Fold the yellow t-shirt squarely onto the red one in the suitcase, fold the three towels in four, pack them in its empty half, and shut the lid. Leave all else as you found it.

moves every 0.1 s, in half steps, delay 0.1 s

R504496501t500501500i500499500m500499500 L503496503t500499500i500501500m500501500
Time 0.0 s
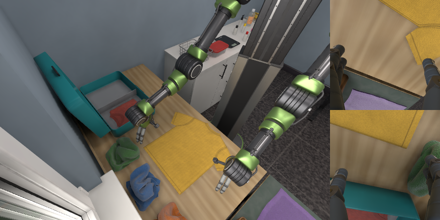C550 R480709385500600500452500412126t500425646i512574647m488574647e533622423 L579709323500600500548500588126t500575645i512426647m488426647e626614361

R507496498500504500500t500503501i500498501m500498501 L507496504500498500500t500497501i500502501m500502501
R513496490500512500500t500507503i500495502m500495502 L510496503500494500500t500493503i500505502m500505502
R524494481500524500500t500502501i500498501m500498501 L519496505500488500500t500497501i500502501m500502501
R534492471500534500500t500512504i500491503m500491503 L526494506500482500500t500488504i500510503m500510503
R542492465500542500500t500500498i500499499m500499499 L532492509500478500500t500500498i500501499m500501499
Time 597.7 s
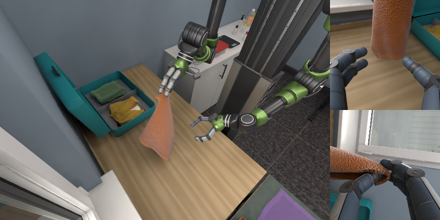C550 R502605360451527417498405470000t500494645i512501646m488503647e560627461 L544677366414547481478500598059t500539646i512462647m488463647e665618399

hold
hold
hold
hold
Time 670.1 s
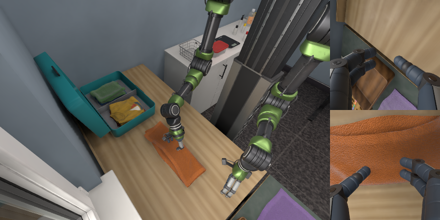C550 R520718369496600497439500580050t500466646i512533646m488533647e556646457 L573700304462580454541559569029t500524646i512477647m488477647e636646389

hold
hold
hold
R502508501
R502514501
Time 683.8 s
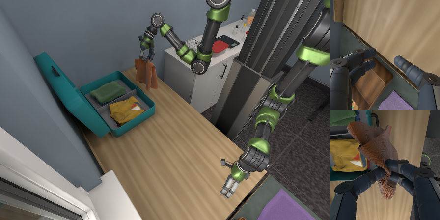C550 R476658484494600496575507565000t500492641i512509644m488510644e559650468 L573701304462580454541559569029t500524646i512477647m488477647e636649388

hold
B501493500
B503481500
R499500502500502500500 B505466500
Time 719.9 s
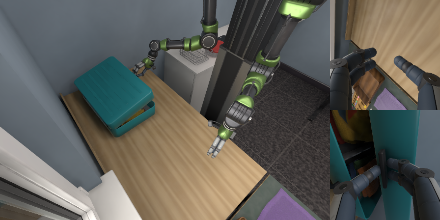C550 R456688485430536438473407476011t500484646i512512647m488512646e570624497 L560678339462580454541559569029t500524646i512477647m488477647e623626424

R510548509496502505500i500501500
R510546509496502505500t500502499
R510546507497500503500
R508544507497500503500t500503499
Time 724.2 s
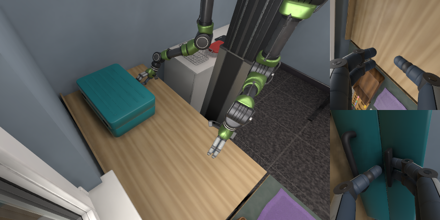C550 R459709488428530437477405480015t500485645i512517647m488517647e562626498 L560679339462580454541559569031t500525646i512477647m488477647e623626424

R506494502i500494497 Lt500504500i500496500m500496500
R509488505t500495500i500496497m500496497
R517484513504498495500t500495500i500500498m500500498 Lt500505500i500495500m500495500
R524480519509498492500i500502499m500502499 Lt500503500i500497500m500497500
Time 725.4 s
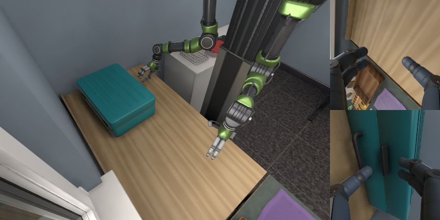C550 R465700494437548440465412467045t500468645i512531647m488531646e569624494 L560678339462580454541559569060t500539646i512462647m488462647e623626424

R505466506512496487500t500492500i500508500m500508500 Lt500506500i500493500m500493500
R503466505512496487500t500496500i500504500m500504500 Lt500504500i500497500m500497500
R503466505512496489500t500492500i500508500m500508500 Lt500507500i500494500m500494500
R503464505512496489500t500497500i500504500m500504500 Lt500504500i500496500
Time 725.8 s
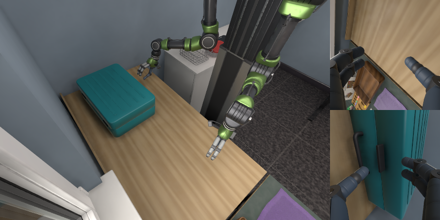C550 R466695494441557442460418460058t500462645i512537647m488537646e570624495 L560678339462580454541559569071t500545646i512457647m488457647e623626424

R503462503509496490500t500492500i500508500m500508500 Lt500506500i500494500m500494500
R502460501509496490500t500497500i500504500m500504500
R500458500507498492500t500491500i500508500m500509500 Lt500505500i500495500m500495500
R501458498506498493500t500497500i500503500m500503500 Lt500504500i500495500m500495500
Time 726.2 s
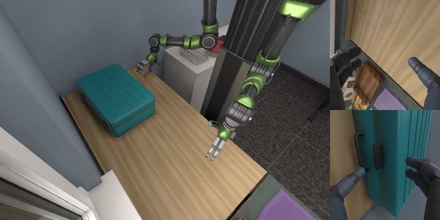C550 R466689495446563444456422455071t500456645i512544647m488544647e570624496 L560678339462580454541559569082t500551646i512451647m488451647e623626424

R499456498506498493500t500491500i500509500m500508500 Lt500505500i500495500m500495500
R499456496508496494500t500496500i500504500m500503500 Lt500505500i500495500m500495500
R499456498508496494500t500491500i500509500m500509500 Li500496500m500496500
R501460498508496494500t500497500i500504500m500504500 Lt500504500i500496500m500496500
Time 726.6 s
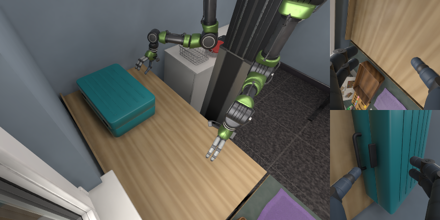C550 R466682494449567446454426451085t500448646i512551647m488550647e570625497 L560678339462580454541559569093t500556646i512446647m488446647e623626424

R501464498506498493500t500493500i500507500m500507500 Lm500497499
R501468498504498495500t500496500
R501478498
hold
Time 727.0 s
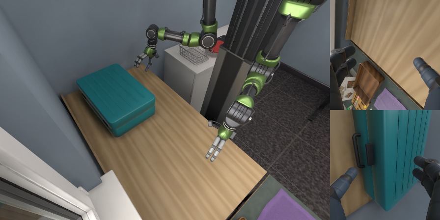C550 R466677494452571448452429448098t500442646i512557647m488557647e569625498 L560678339462580454541559569099t500559646i512443647m488442647e623626424

hold
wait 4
R499502502
hold
hold
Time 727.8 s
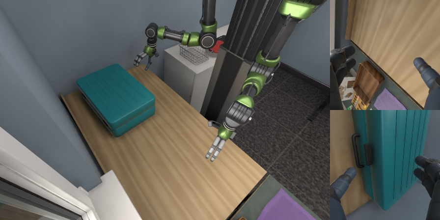C550 R466676494453571448452429448099t500441646i512558647m488557647e568625498 L560678339462580454541559569099t500559646i512443647m488442646e623626424

hold
hold
hold
hold
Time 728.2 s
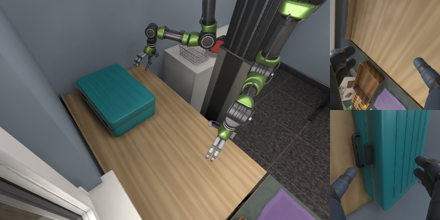C550 R465676494453571448452429448099t500441646i512558647m488557647e568625498 L560678339462580454541559569099t500559646i512443647m488442646e623626424

hold
hold
hold
hold
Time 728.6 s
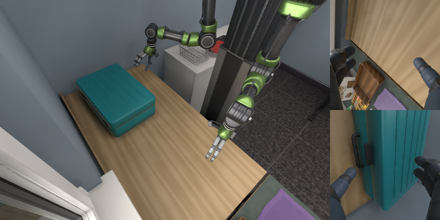C550 R465676494453571448452429448099t500441646i512558647m488557647e568625498 L560678339462580454541559569099t500559646i512443647m488442646e623626424

done
